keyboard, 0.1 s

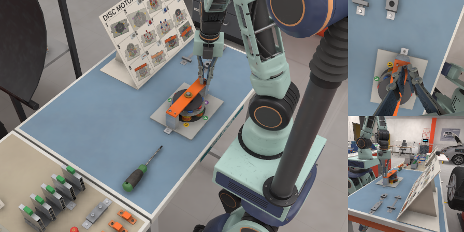R 120 942 1022, 0 100 0, 99 0 -10, 9. Base. Camera 1039, 1 75 67, 100 -1 0

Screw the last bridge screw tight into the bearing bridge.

> z15
